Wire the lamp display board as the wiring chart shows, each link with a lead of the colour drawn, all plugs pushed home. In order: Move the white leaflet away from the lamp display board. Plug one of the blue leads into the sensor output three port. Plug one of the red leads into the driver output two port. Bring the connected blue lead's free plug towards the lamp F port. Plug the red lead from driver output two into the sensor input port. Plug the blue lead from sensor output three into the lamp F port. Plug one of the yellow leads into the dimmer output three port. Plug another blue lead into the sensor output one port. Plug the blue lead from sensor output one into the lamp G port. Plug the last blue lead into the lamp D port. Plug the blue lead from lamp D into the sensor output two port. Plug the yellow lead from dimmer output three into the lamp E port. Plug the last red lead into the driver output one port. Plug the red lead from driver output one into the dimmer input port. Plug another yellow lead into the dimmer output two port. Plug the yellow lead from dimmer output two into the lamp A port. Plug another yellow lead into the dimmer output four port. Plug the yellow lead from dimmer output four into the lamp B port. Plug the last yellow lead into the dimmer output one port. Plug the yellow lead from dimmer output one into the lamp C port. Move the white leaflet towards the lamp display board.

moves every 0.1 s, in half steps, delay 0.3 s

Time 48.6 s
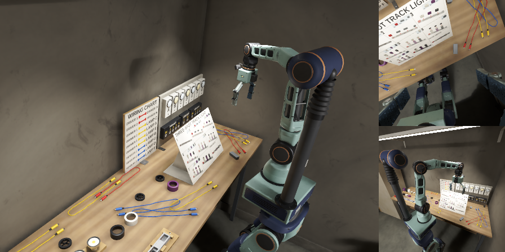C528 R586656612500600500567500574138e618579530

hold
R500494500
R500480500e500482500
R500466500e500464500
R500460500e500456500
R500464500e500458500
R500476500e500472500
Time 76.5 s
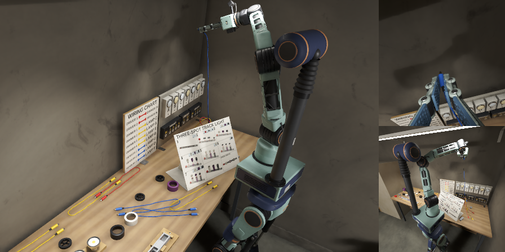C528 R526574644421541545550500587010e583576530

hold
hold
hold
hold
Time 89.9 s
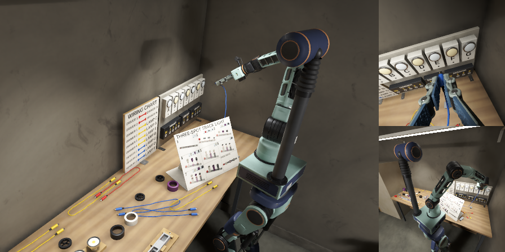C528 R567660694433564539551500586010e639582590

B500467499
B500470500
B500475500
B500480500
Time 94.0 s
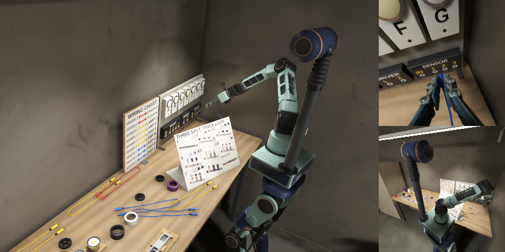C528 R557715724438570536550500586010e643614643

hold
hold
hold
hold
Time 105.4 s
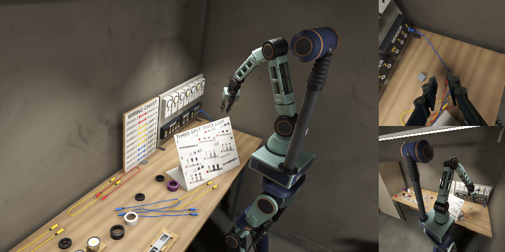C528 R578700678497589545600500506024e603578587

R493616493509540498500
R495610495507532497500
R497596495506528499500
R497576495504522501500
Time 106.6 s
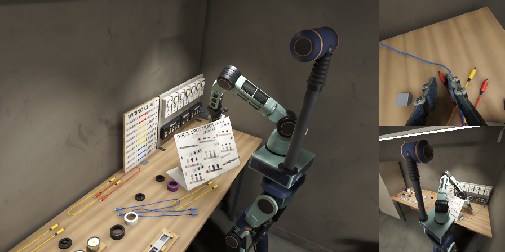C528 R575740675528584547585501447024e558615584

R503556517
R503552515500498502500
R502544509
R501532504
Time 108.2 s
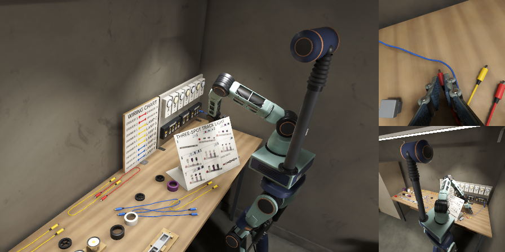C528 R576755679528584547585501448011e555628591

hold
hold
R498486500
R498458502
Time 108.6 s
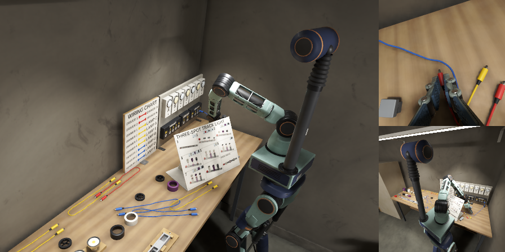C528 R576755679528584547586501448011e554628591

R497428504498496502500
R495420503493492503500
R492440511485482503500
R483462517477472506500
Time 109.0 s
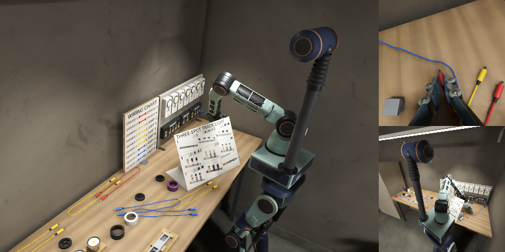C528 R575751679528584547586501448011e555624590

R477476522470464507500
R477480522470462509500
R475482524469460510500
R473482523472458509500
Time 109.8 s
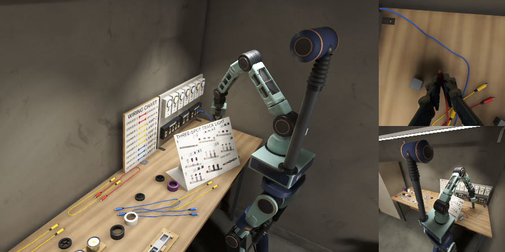C528 R568733687503597523600498493011e592600618

R472482529499450504500
R474480530505452505500
R472480527509454508500
R472480527512456510500
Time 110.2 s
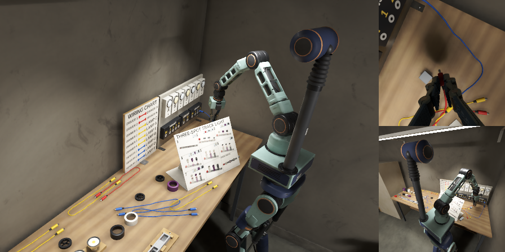C528 R562729692496599516597500525011e599601625

R474480528515456515500
R475482526519458518500
R477484524519460520500
R477484524517462519500
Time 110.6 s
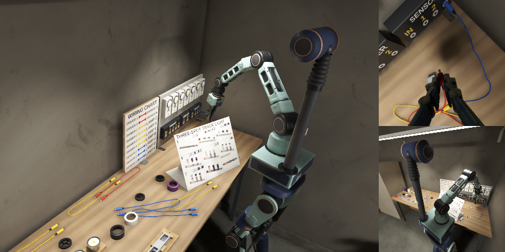C528 R556724699483597519580502561011e608602630

R473488525515470515500
R467494526512478512500
R463504522505488507500
R468508520502496502500
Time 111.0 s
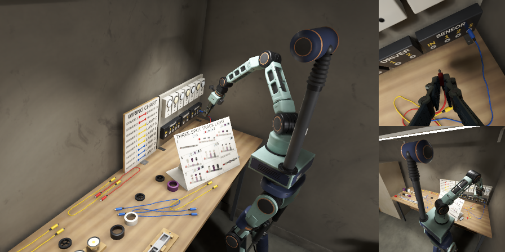C528 R551721704466591524561501579011e618603634

R478506510
R491502502
hold
hold
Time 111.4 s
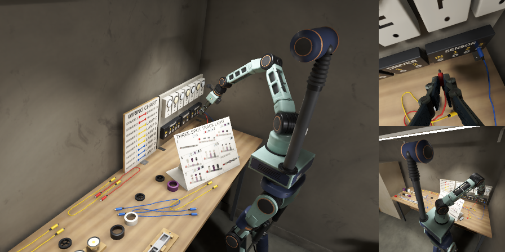C528 R544721709459588525552500586011e619609639

hold
hold
hold
hold
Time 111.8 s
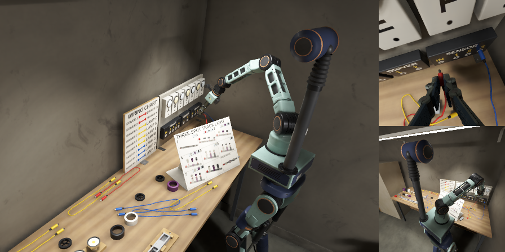C528 R543721709459588525552500586011e619609639

hold
hold
hold
hold
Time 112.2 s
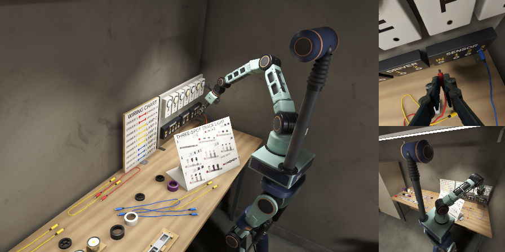C528 R543721709459588525552500585011e619609639

R487514485
R473528468500498500500
R465538457
R462540454
R464536463
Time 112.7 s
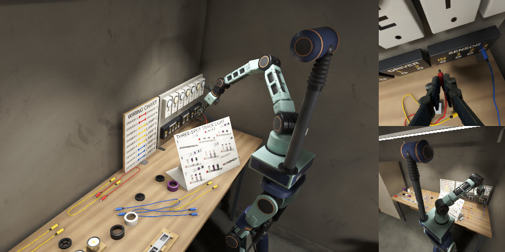C528 R541724706459588525551500586011e617609639

R468528474500498500500
R475516491
R479508504
R489504506
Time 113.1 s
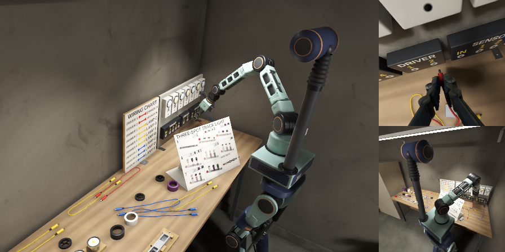C528 R534731699459588525551500586011e611610638

hold
hold
hold
R496498501
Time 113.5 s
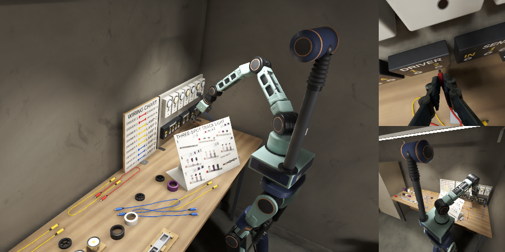C528 R530733699459588524550500586011e607613638

R491498504500502500500
R489498504
R489498506
R489498506500500500500
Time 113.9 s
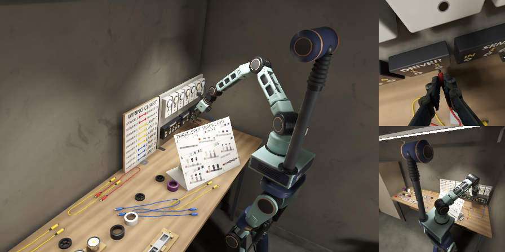C528 R529733699459588525551500586011e606613638

R486498508
R484498509
R484496509
R482496511
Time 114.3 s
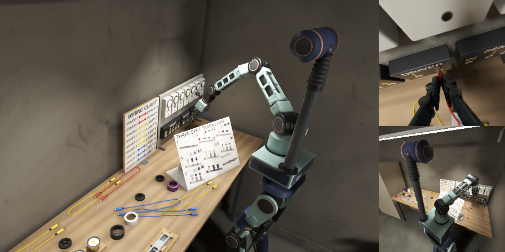C528 R528733700460588524551500586011e605614638

R479496512
R479496512
hold
hold
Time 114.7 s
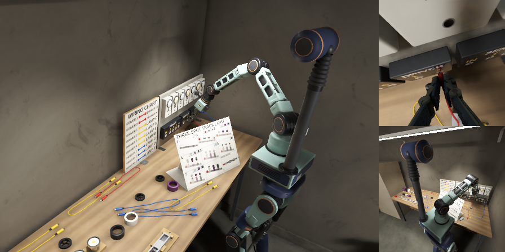C528 R527733701461589523551500586011e603615638

R493498505
R498500500504500503514
R500500500502500502500
hold
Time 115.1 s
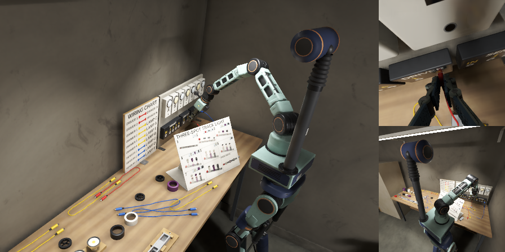C528 R527733701460589524551500586011e604615638

hold
R502496498
R509478494
R519458487
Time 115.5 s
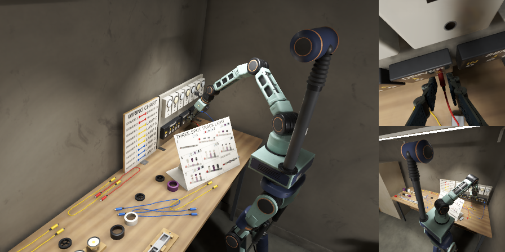C528 R527733701459588524551500586025e604615638

R526448481498496498500
R527450475497492493500
R519468467495482485500
R510488459494472478500
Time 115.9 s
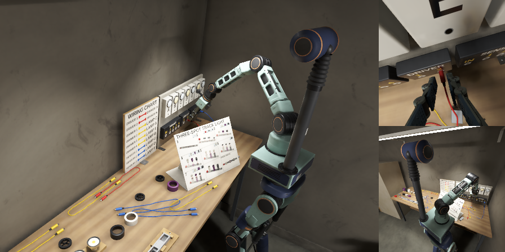C528 R529727699459588524551500586025e607611636

R507498452491466472500
R507500451491462470500
R507502444493458472500
R505504442493458474500
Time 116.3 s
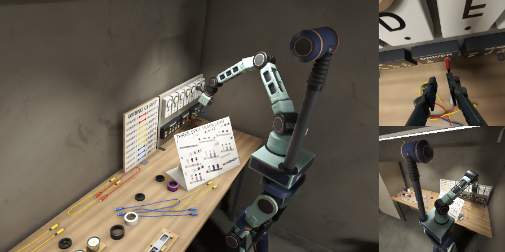C528 R533721690469594513533498594025e608605632

R506502438496456479500
R506500436499454485500
R508498434500450492500
R506500434499450496500
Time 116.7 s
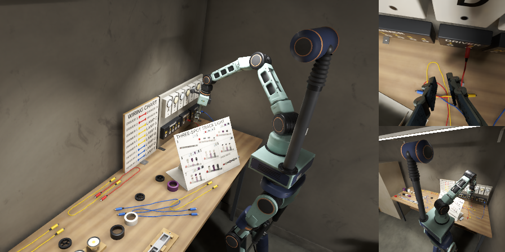C528 R534721679484599503506498600025e604605631

R506502434498450498500
R506500436498452500500
R506500434495452503500
R506500438495452505500e527494507
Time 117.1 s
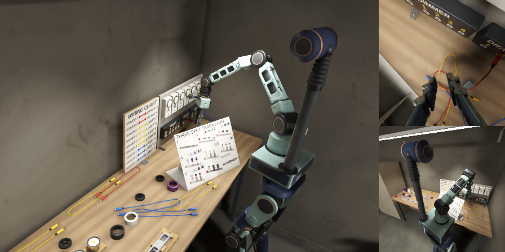C528 R536721665490599498469499595025e604602629

R507500442495456505500
R505500452495464505500
R503500462495472505500
R501500472495480503500
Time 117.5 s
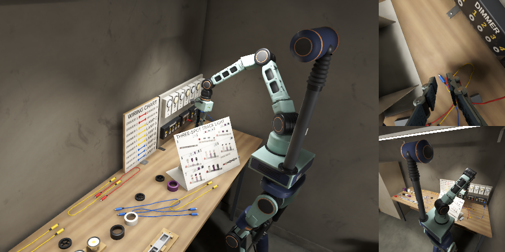C528 R537721649489599491434499575025e609599628

R500500488498490502500
R501502496
hold
R500500500
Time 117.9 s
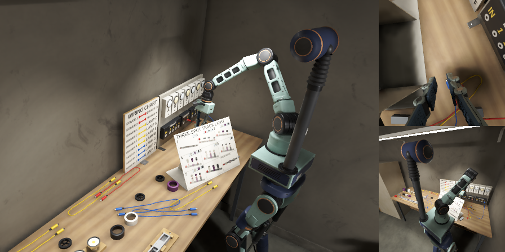C528 R537721643488599487423499564025e612599629

R502502502
R508514514495498503500
R517528528488494508500
R524540543483492513500
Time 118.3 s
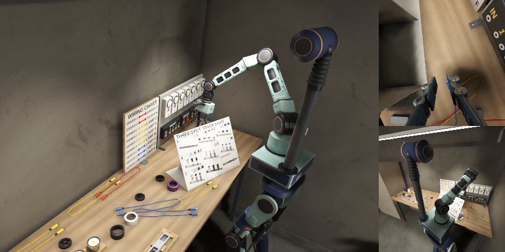C528 R538721643488598487423499564025e612599629

R529548550481490515500
R529550548481490515500
R526546544483490513500
R522536535486492512500
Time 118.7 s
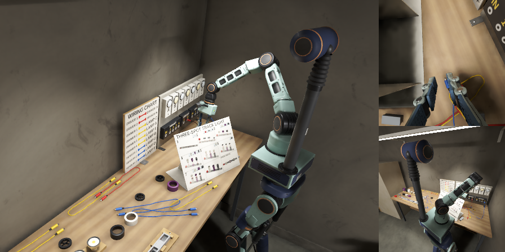C528 R542728650483596478420500560025e617607637

R516526525490496508500
R508514514
hold
R500500500
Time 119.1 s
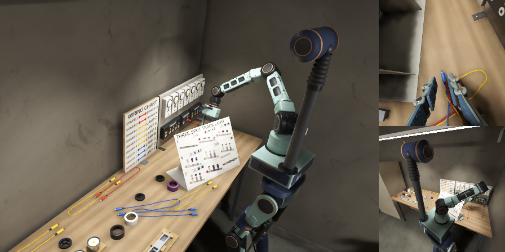C528 R547737659476590464416499555025e627623648

R502500500500500500500
hold
R498502498
R492516490
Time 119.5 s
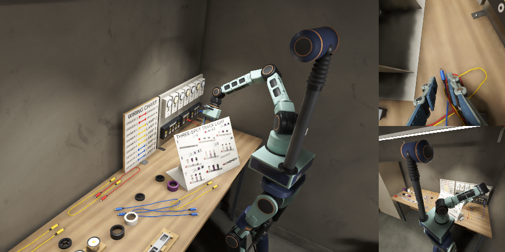C528 R548738660475590464416499555025e628626650

R487532481500498500500
R484544475
R483548472500498500500
R486546477
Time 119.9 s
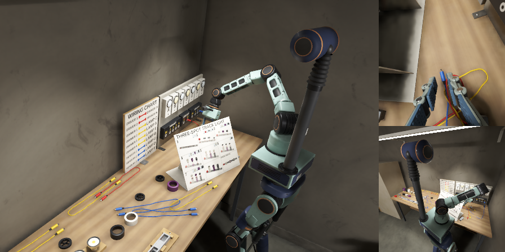C528 R546742658476590463416499554025e627628650

R490542486
R497534495
R498526498
R502516502
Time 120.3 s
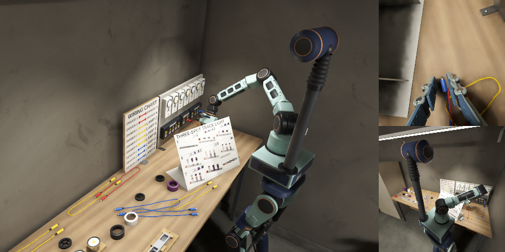C528 R544751653476590463415500553025e623633651

R503506507
R506506511
R511506518
R514506521
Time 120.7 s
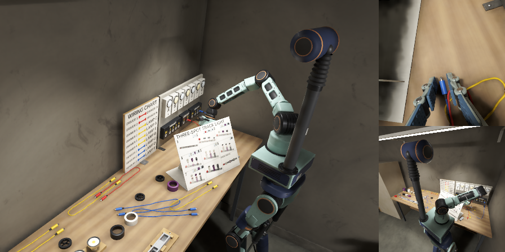C528 R543755653476590463415499553025e622636652

R511506518
R508510514
R506512509502500498475
R505512507
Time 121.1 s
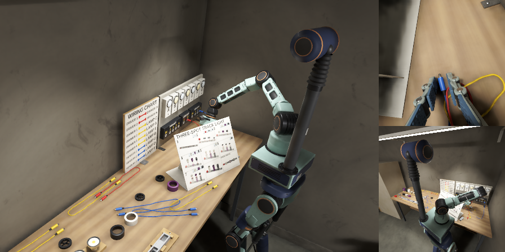C528 R545755655476589462415500553025e623637652

hold
hold
hold
hold
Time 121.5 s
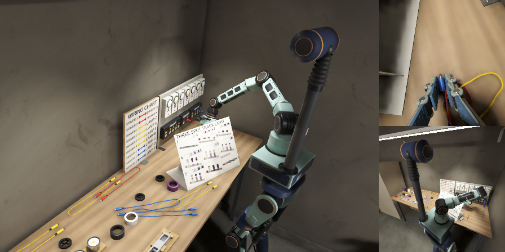C528 R545755656476590462415500553012e623637653

R501510506502500500500
hold
hold
R500502502500500500500
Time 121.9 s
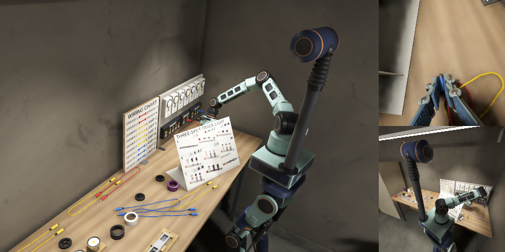C528 R545755656476590463415500553011e623637653

hold
hold
hold
R500500500
hold
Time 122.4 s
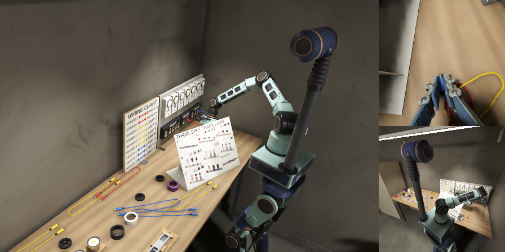C528 R545755656476590462415500553011e623637653

hold
hold
R500500500500500500522
hold
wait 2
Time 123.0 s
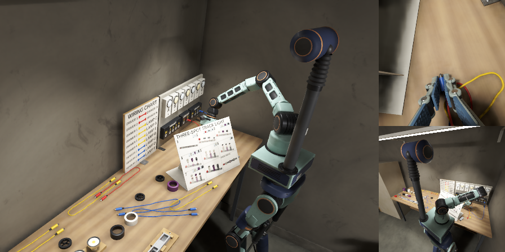C528 R545755656476590463415500553011e623637653

hold
hold
R502498500500500500492
R505478507
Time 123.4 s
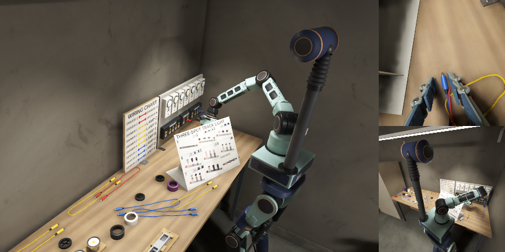C528 R545755656476590463415500553032e623637652

R507454516502500500500
R511430518
R511422516
R510432514
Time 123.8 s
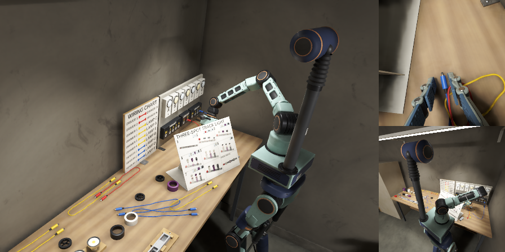C528 R546753656476590463415500553025e624636652

R506452509
R503476505
hold
hold
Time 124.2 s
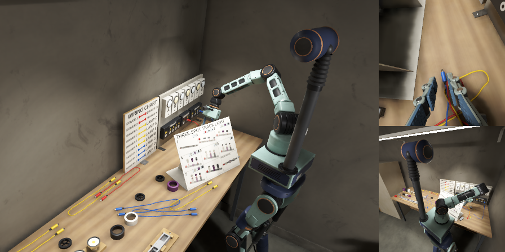C528 R548738660476590464415499553025e628626649

R498504498
R494520491
R487540483
R484554479
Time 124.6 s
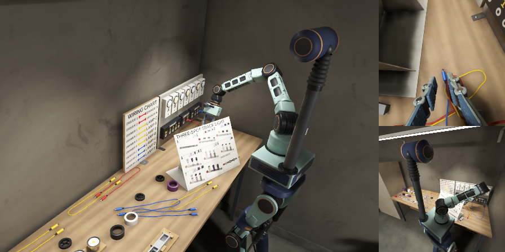C528 R548735661476590463415499553025e628624649

R482560476500502500500
R484558479
R489552484500502500500
R495542493
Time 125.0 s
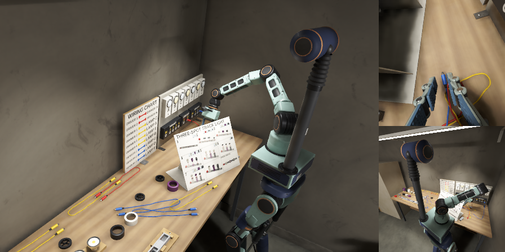C528 R546744657476590463415499553025e624630651

R498532498
R501516504
R505506507
R508506514
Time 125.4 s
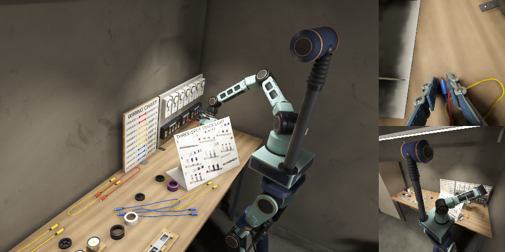C528 R544754654476590463416500554025e622636652

R511506518
R512506521
R513508519
R510510514
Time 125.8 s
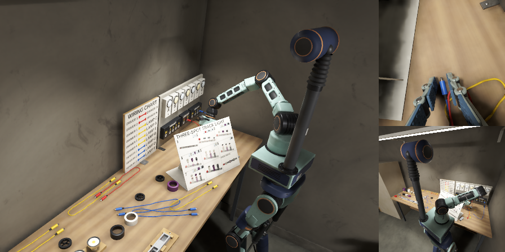C528 R544755655476590463416500554025e622637652

R506512509502500498475
hold
hold
R505512507
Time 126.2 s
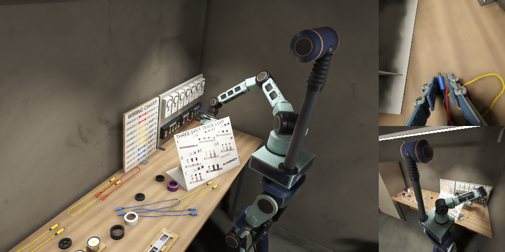C528 R545755657475589462416500554025e623638653

R503512505502500500500
hold
hold
hold
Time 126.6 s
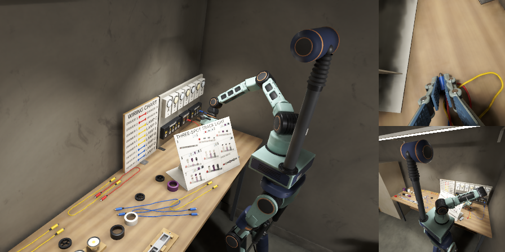C528 R546755657476590463416500554011e623637653

R500502502500500500500
hold
hold
hold
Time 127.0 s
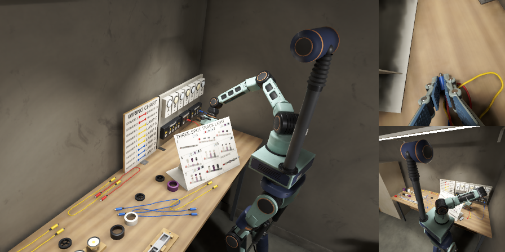C528 R546755657475589463416500554011e623637653

R500500500
hold
hold
hold
hold
